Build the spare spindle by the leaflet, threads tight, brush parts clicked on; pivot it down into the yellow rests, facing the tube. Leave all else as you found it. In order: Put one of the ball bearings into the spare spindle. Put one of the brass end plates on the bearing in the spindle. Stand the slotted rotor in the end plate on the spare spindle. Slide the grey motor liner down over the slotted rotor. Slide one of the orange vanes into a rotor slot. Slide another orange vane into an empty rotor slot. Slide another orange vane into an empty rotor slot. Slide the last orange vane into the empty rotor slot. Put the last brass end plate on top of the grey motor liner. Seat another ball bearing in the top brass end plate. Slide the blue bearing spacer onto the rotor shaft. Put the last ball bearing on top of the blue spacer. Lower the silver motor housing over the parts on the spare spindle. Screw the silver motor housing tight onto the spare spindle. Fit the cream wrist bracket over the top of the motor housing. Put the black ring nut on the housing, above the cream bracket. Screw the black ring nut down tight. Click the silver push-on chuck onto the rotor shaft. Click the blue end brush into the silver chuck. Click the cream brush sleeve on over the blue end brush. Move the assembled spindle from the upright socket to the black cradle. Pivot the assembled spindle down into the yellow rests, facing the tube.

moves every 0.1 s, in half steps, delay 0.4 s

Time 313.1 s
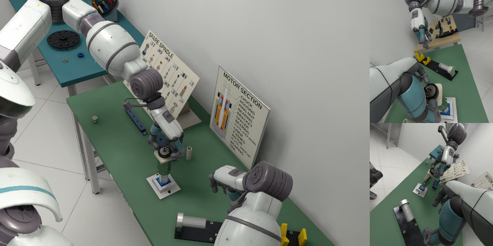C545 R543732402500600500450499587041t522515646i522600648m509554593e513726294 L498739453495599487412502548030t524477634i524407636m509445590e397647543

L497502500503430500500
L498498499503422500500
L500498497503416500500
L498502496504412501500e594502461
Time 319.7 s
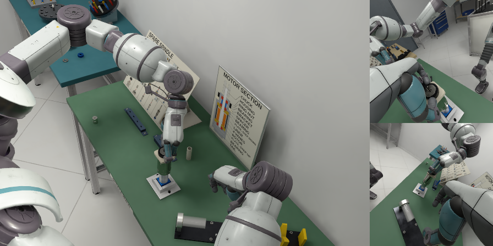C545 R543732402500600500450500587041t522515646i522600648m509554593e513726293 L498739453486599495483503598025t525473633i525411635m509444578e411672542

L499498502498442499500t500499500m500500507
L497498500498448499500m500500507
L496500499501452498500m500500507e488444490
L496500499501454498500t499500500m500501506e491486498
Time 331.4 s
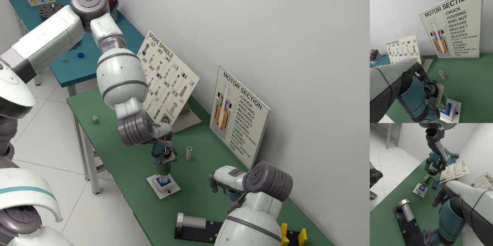C545 R543732402500600501450499587041t522515646i522600648m509554593e513726293 L497740453513599498463503407022t524471633i525412635m509446585e433646522

L502500501497590497500m500499498e402508549
L502500501497586497500e422494531
L503500500497580497500
L503500500496572499500e466468503
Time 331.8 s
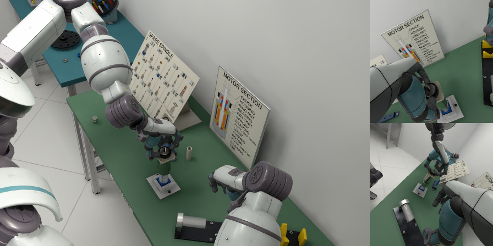C545 R543732402500600500450499587041t522515646i522600648m509554593e513726293 L497740453507599490410502457022t524471633i525412635m509446580e409645538

L503500500496564499500e494438479
L503500500496552499500
L504498501498540499500e506482489
L506500502498536499500e497536516
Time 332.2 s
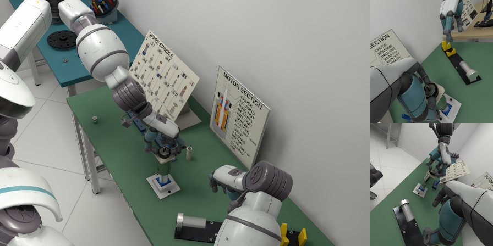C545 R543732402500600500450500587041t522515646i522600648m509554593e513726293 L497740453501599488400502509022t524471633i525412635m509445579e399644541

L503500503497536500500e490576534
L502500501497540500500
L503500500500548500500
L501500498500554500500
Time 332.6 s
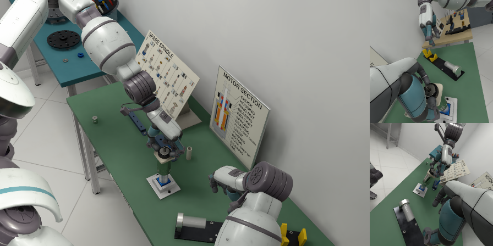C545 R543732402500600500450499587041t522515646i522600648m509554593e513726293 L498740453496599488410502544022t524471633i525412635m509445579e399634538

L501500498498558499500
L501502498498566499500
L501502498500568500500
L501502498499554502500
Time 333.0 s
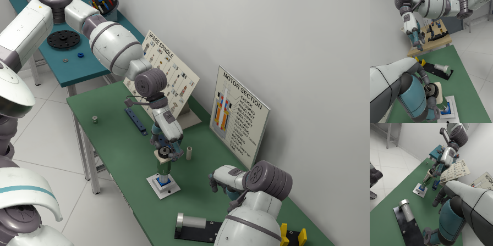C545 R543732402500600500450500587041t522515646i522600648m509554593e513726293 L498740453492599489429502570022t524471633i525412635m509445579e398651544

L501502498499540502500
L500502497500532500500
L500500500500528500500
L500500500502518501500
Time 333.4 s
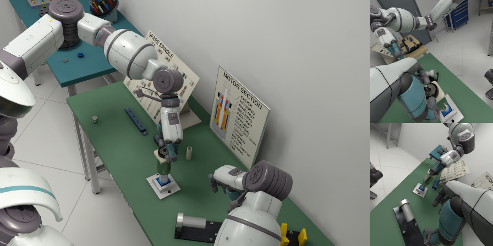C545 R543732402500600500450500587041t522515646i522600648m509554593e513726293 L498740453488599493468503595022t524471633i525412635m509445579e406667544

hold
hold
hold
L499500502500498500500t500496499i501506498
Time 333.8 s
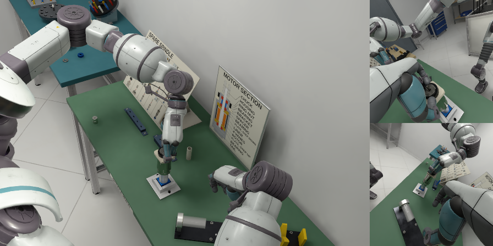C545 R543732402500600500450500587041t522515646i522600648m509554593e513726293 L498740453487599495490503599022t524471633i525412635m509445579e412673542

L500498500500496500500t500499500i500502500
Lt500501500i500499500e496492502
L499498502500494500500
L499498502500478500500t500501500
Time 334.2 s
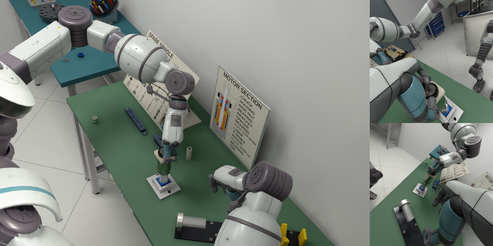C545 R543732402500600500450500587041t522515646i522600648m509554593e513726293 L498740453486599496491502600022t524471633i525412635m509445579e414673541

L499498502500460500500t500501500i500499500e459482518
L497500503500438500500t500504500i499497499
Re500498500 L497498503500424500500t500505501i499496500e434446520
L497500503498426499500t500503500m500500502
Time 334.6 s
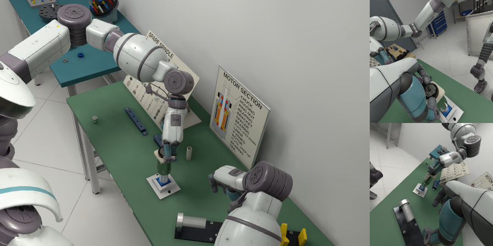C545 R543732402500600500450500587041t522515646i522600648m509554593e513726294 L498739453486599496486502599024t524472633i525410636m509445579e413672541

L499496502500436497500i500499500m500501507e460426501
L497500500500442497500i500501500m500502509
L498498499500448497500m500501509
L497498500500454500500m500500507e489442488
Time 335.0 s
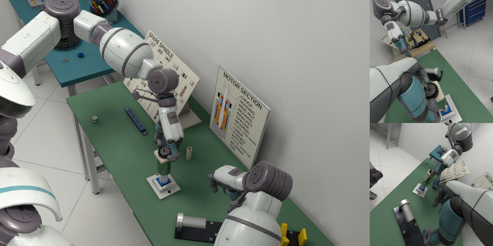C545 R543732403500600500450500587041t522515646i522600648m509554593e513726293 L498739453489599490443501582030t524477634i524407635m509445579e403665545

L496498499500456500500m500499505e488480498
L496502499501456498500e490524510
L497502500503450500500e492560519
L499500502503440500500e499582520
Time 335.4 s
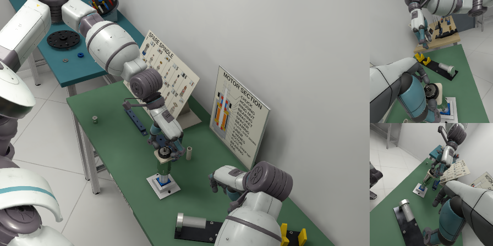C545 R543732402500600500450499587041t522515646i522600648m509554593e513726293 L498739453494599487415502552029t524477633i524407635m509447589e397649544

L499502502501432498500
L497502500501424498500
L500496497503416500500e568512478
L498500496503412500500e592498462
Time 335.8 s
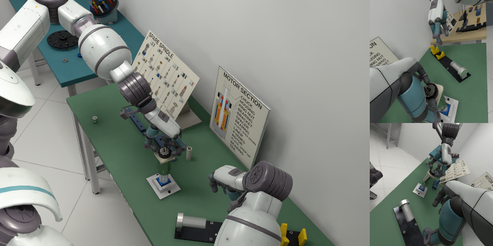C545 R543732402500600500450500587041t522515646i522600648m509554593e513725293 L497739453499599486402501519030t524477633i524407635m509446592e395652546

L498502496504410501500
L498504496505408504500e617498441
L500500497505408504500
L498500496505414504500e606506432
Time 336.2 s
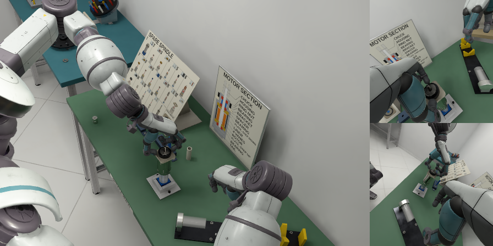C545 R543731402500600500450500587041t522515646i522600648m509554593e513725293 L497739454508599487408502462030t524477633i524407635m509446592e401662545

Re500500500 L498502493505422504500e591476430
L499500494505440504500e570452434
L498498496505456504500e547444446
L498500499503466503500e534452456
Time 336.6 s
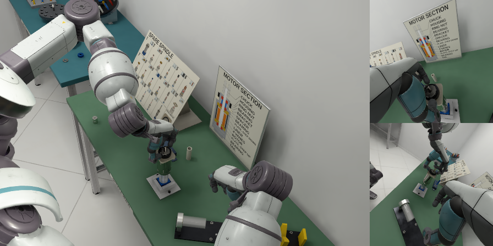C545 R543732402500600500450500587041t522515646i522600648m509554593e513725293 L497739454514599493451501413030t524477633i524407635m509446592e422662535

L498500499500470503500e527454458
L501498498500480503500
hold
L500500500502498501500
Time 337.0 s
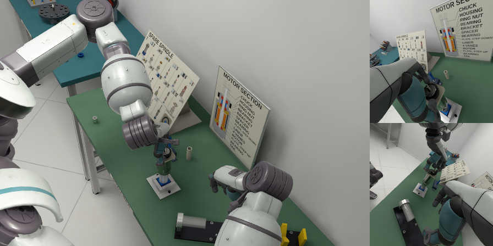C545 R543732402500600500450500586041t522515646i522600648m509554593e514726294 L497739453515599501491502400030t524477633i524407635m509446592e436655523

hold
hold
L500502500500502500500t500499500i500501500e499484494
Lt500495500i500504500e499474492
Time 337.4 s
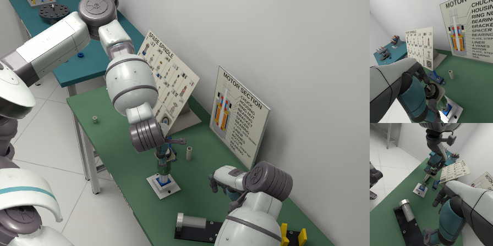C545 R543732402500600500450500587041t522515646i522600648m509554593e513726293 L497739453514599503502502400030t524477633i524407635m509446592e440649517

L500502500500504500500i500505500e499470489
Le498476493
L500502500499504502500t500501500i500502500
L500502500499504502500t500499500i500503499
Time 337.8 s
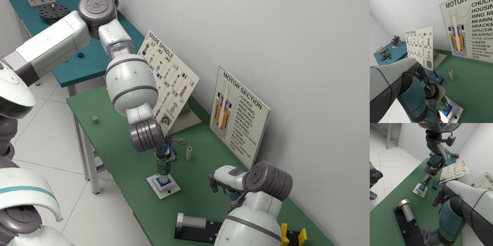C545 R543732402500600500450500587041t522515646i522600648m509554593e513726293 L497739453514599503502503400029t524476633i524408635m509446592e440648517

L499502502500504500500t501495499i501506498m500500496
L500500500500508500500t500492498i501508497
L500500500500522500500t500493498m500500496e486490507
L499500502500540500500t500492498i501508498m500500496
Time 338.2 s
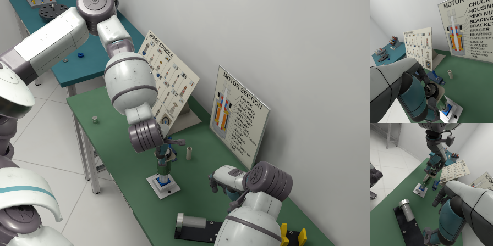C545 R543732402500600500450500587041t522515646i522600648m509554593e513725293 L497740453514599502499502400025t524474633i525411636m509446592e440644515

L500500503498562499500m500500496e448502548
L502500504498580499500m500500496
L501500506500590497500m500500496
L502500504498592496500e399502569
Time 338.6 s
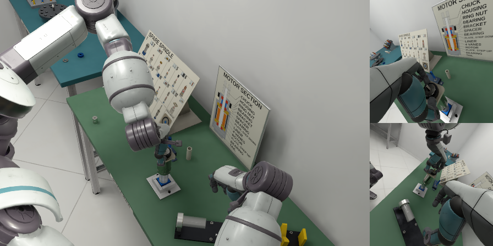C545 R543732402500600500450499587041t522515646i522600648m509554593e513725293 L497740453513599501487503401023t524472633i525412635m509446588e438643516

L503498503497592497500m500500496
L502498501497592497500e392510561
L500500503497590497500
L502500501496586499500m500499498e424498533
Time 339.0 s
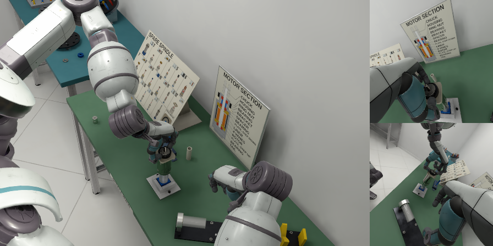C545 R543732403500600500450499587041t522515646i522600648m509554593e513726293 L497740453511599493428503430022t524472633i525412635m509446582e419643531

L503500503496574499500
L503498500496564499500e472470500
L503500500496558499500e487452487
L503498500497550497500
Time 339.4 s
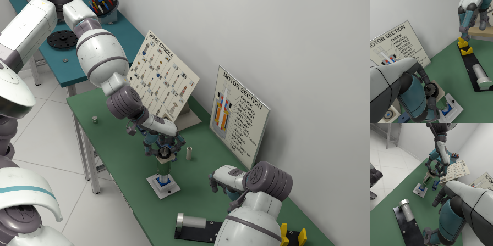C545 R543732402500600500450499587041t522515646i522600648m509554593e513726293 L497740453504599488402502481022t524472633i525412635m509446580e404644539

L504498501498540499500e507472485
L504498501498536499500e501512506
L503500500498536499500e494558526
L502500501500538500500e489588538
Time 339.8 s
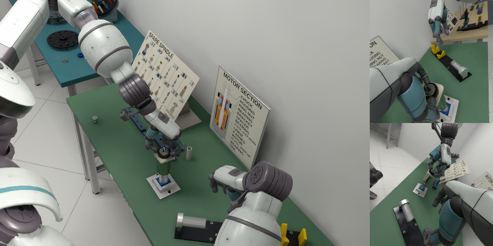C545 R543732402500600500450500587041t522515646i522600648m509554593e513725293 L497740453498599487404502528023t524472633i525412635m509445578e398637539

L502500501499542502500
L501500498499550502500e507606526
L501500498498554499500
L501500498498554499500
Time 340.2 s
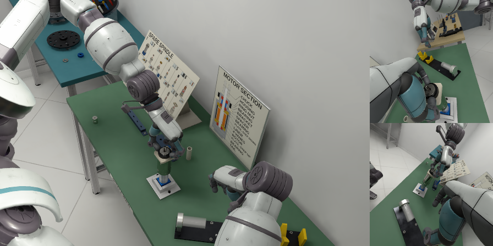C545 R543732402500600500450500587041t522515646i522600648m509554593e513726293 L498740453495599488415502553023t524472633i525412636m509445578e398639540

L501500498498554499500e536552494
L501500498500554500500
L501500498500548500500
L501500498499538502500e534520487
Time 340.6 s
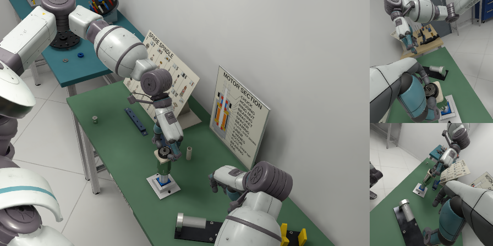C545 R543732402500600500450500587041t522515646i522600648m509554593e513726293 L498740453491599490440502580023t524472633i525412636m509445578e400660545

L498500499499532502500
L498500499500530500500
L500500497502522501500
L500500500
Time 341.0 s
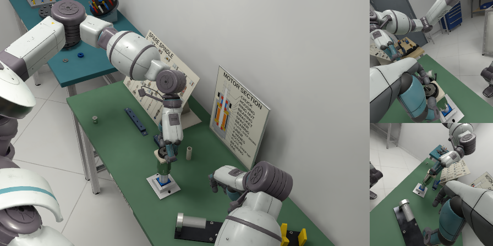C545 R543732402500600500450500587041t522515646i522600648m509554593e513726293 L498740453488599494473503596023t524472633i525412636m509445578e407669544

L500500500500502500500
hold
hold
L499498502500498500500t500494498i501508497
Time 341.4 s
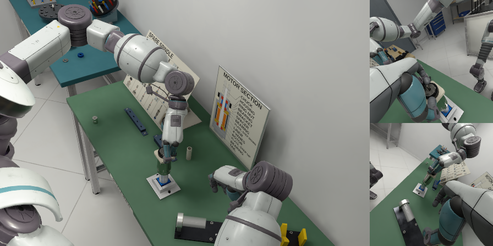C545 R543732402500600500450500587041t522515646i522600648m509554593e513725293 L498740453486599496491503600023t524472633i525412636m509445578e413672541

Lt500498499i500503499
L499498502500498500500t500501500i500499500
L499498502500496500500
L500498500500496500500t500501500
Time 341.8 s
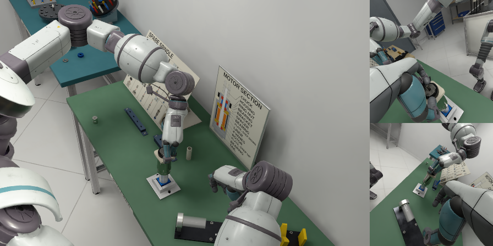C545 R543732402500600500450500587041t522515646i522600648m509554593e513725293 L498740453486599496490503599023t524472633i525412636m509445578e414672541

L500498500500494500500t500502500i500500499
L499500502500480500500t500503500i500498500e480486509
L499500502500462500500t500503500
L497500503500440500500e447466521
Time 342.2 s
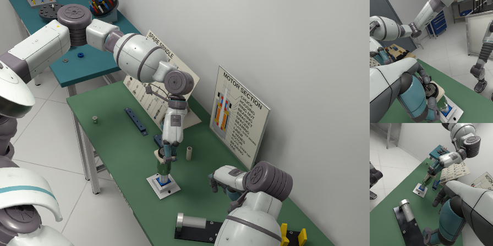C545 R543732402500600500450500587041t522515646i522600648m509554593e513725293 L498740453486599496488502599025t524473633i525410636m509445578e413672541

L497498503498426499500i499499500m500500502
L497496503498428499500i500500499m500501506e442436514
L499496502500436497500m500501507
L500498500501442498500m500500507
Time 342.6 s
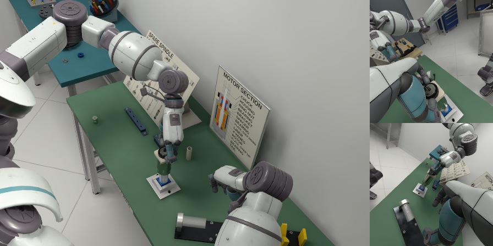C545 R543732402500600500450499587041t522515646i522600648m509554593e513725293 L498740453487599494468502595029t524476633i525408636m509445578e409669543

L498502499500448500500m500500507e486412483
L498498499498454499500m500500506
L496498499501458498500e493460489
L496500499501460498500m500500503e489508507
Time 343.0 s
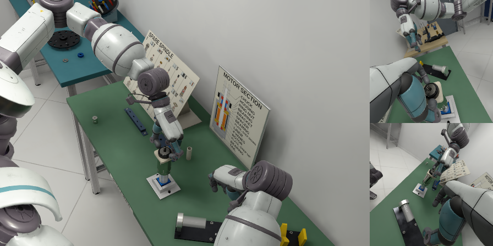C545 R543732402500600500450500587041t522515646i522600648m509554593e513725293 L498740454492599488426502567029t524476633i525408635m509446584e399656545

L496502499500454500500e487558523
L497502500502442501500e493588528
L500500503503438500500
L502498501501450498500
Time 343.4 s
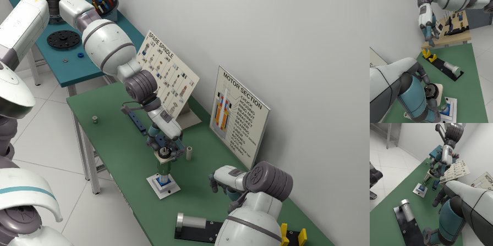C545 R543732402500600500450499587041t522515646i522600648m509554593e513725293 L498740453496599486408502539029t524476633i525408635m509446591e397642542

L500498500501464498500
L498500499503468500500
L498502499503472500500
hold
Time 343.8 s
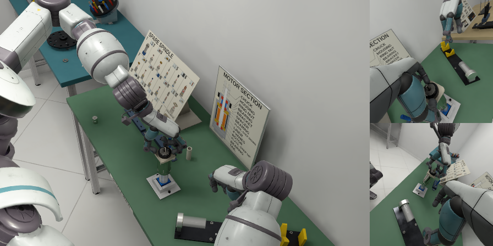C545 R543732403500600500450500587041t522515646i522600648m509554593e513726293 L498740454502599485400502499029t524476633i525408635m509446593e396656546

hold
L500500500500500500500
hold
hold
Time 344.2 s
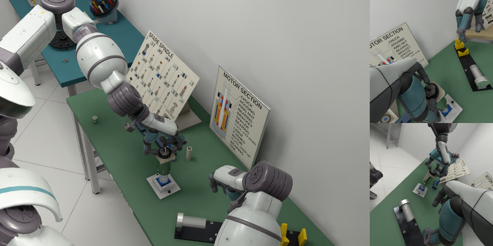C545 R543732402500600500450500587041t522515646i522600648m509554593e513726293 L498739453506599487403503477029t524476633i525408635m509446593e400658545

L501502498
L501504498
L501506498
L500506500
L500504500
L500500500
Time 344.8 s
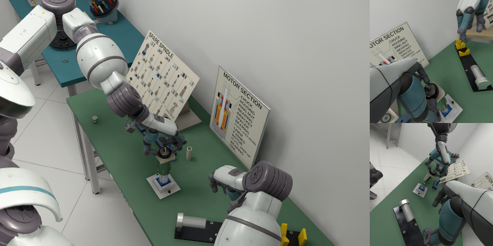C545 R543732402500600500450500587041t522515646i522600648m509554593e513726293 L498740453506599487403503477029t524476633i525408635m509446593e400659545

Lt500499500
hold
hold
hold
hold
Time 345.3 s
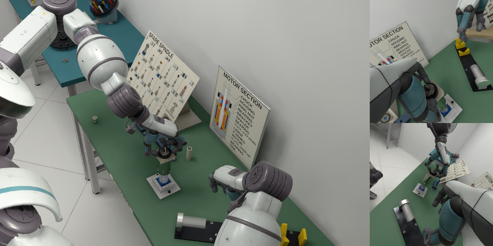C545 R543732402500600500450500587041t522515646i522600648m509554593e513726293 L498740453506599487403503477029t524476633i525408635m509446593e401659545

L500498500t500498500i500502500
L500496500t500495500i501505500
hold
Lt500501500i501505500
Lt500497499i500503499
Lt500490497i501510496m500500497
L500500500t501482494i502516493m500501496
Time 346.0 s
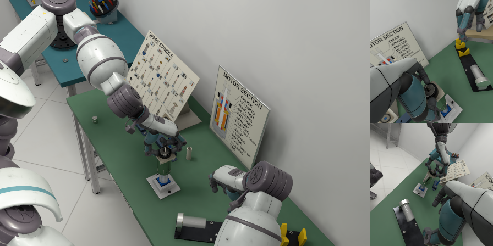C545 R543732402500600500450500587041t522515646i522600648m509554593e513726293 L498740453506599487403503477024t524473633i525411635m509446593e401659545

Lt502481494i503517493
Lt502480494i503518493m500500496
Lm500500496
L502500501500502500500m500500496
L502502501500512500500m500500496
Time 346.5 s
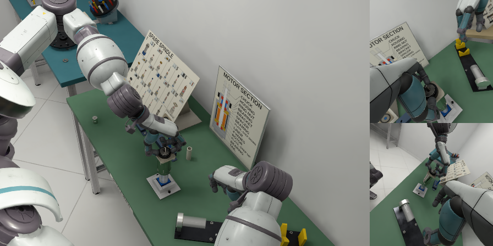C545 R543732402500600500450500587041t522515646i522600648m509554593e513726293 L498740453506599487403503477022t524472633i525413635m509446590e401659545

L502502501500522500500
L502502501500528500500m500500496
L503502500498530499500
L503502500498532499500m500499497e485494503
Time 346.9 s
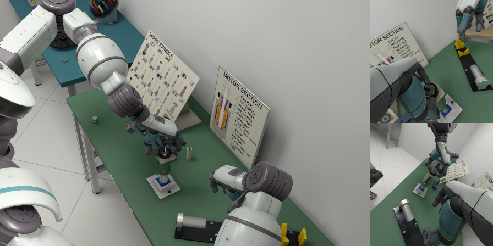C545 R543732402500600500450500587041t522515646i522600648m509554593e513726293 L498740453505599487402502479021t525471633i525413635m509446585e400659545

L503502500500530497500
L501502498500522497500
L501502498500516500500
L500500500500500500500
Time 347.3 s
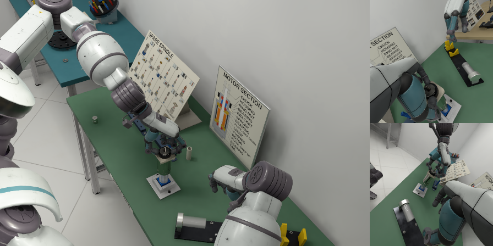C545 R543732402500600500450500587041t522515646i522600648m509554593e513726293 L498740453502599486400502499021t526471633i525413635m509446581e397659546

hold
hold
R500500500
hold
